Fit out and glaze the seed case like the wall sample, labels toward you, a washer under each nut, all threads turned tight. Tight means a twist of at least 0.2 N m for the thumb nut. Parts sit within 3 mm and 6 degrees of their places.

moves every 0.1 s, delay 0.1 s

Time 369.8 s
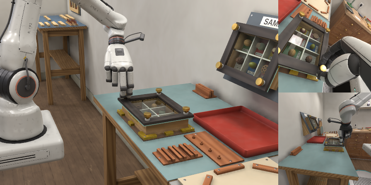C520 R488615578500600500519500402018t527548676i534587678m508588678r486561579l469560572e419503539

R499499499500455500500t500496500i500503500m500504500
R498498498501448500500t500497500
R499498498501447500500t499497500r500499502l500499502
R499498498501448499500t497497500i500502500r500496505
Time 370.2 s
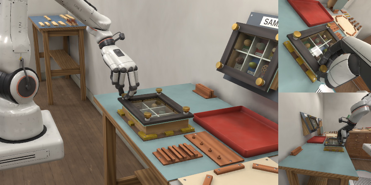C520 R488615578499600500577501436025t527544676i534590678m508592678r486561580l469560572e408499527

R499499498501454499500t496497500m501501500r500498508l501497507
R499499498501470498500t496497500r500499506l502496506
R500498498501489498500t497498501r500500504l501498507
Ri500501501r500500503l501499506
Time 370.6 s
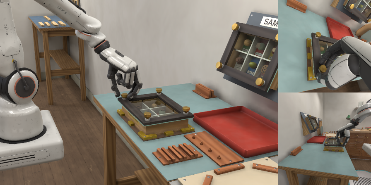C520 R488615577500600500599500486030t523541676i534592678m509593678r486558587l469556579e395499511

Rr500500503l500501504
R500500500t499502500i500499500m500498500r500500505l501500503
R500500500500501500500t499505500i500494500m500493500
R500500500500502500500m500490500
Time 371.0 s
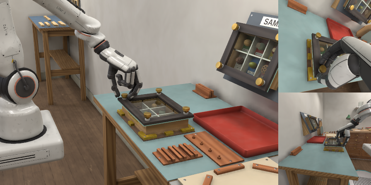C520 R488615577500600500599500486030t522541677i534592678m509592678r486557592l470556584e394499510

R500500500500502500500t500505500i500495500m500495500
R500500499500503500500t500504500i500495500m500501500
R500500499500505500500t500504500
R500500500500509500500t500505499i499497499m500495499
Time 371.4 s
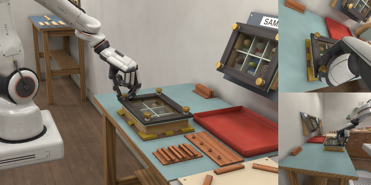C520 R488615577500600500598500482019t521546677i534586679m509588678r486557593l470556585e395499511

R500500500500524501500t502518494i498491496m499488496r500500497l500500497
R500500500500541501500t504531488i497485494m499483493r500500496l501500496
R500500500500548500500t505532487i497484494m499483492r500500496
R500500500499550500500t508531488r500500496l501501496
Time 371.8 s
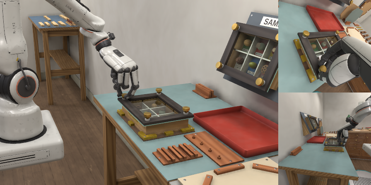C520 R488615578500600501581500441015t517549676i535583677m509586678r486557590l470556582e402498519

R500500499499550501500t510529489i496487495r500500496
R500500499500550502500t511524491i497489496m499484493r500501496l501501497
R499500498500551502500t512526490i497489496m499482492r500501496l500501497
R499500498500550502500t513525491r500501496l500501497
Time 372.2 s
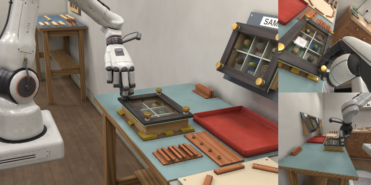C520 R489615578501600501518501402014t515550675i535583677m509588678r486558586l470557578e417502537

R500500499500550501500t514525491m499484493r499501496l500501497
R500500499501547501500t517524492r499501496l500501497
R502500499501530501500i496486495m499487494
R501500499501511501500t518522492m499489495r500502498l500501498
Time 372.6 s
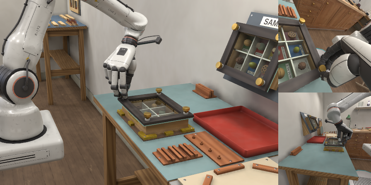C520 R488615577501600500450500414012t514551675i535585678m509584677r486559581l469558574e431508545

hold
Rt518522492r500502499
Ri495482493m500495498
hold
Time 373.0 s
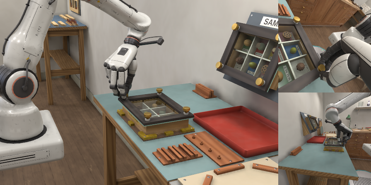C520 R488615578500600500446500416011t517551675i535587678m509579675r486561579l469559572e433508546

hold
Rt517523492i495480493
Rt510513496i497489496m500497499
R502499498500498500500t501501500i500499500m500499500
R502499498500496500500t500499500i501501500m500501500
R502499498501493499500t500498500i500501500m500502500
R502499497501482499500t501498500i500502500m500502500
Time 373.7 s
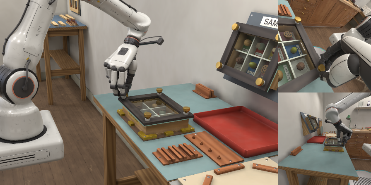C520 R488615578500600500448500414014t516550675i535589679m508580676r486561579l469559572e432508546

R501499497500464500500t501498500i500502500m500503500
R501498498500450500500t502491500i499507499m500512501r500498503l500499502
R500498499501445499500t504489501i499506499m501514501r500497509l501497508
R499498498501446499500t503492502i499503500m501514502r500499507l500499506
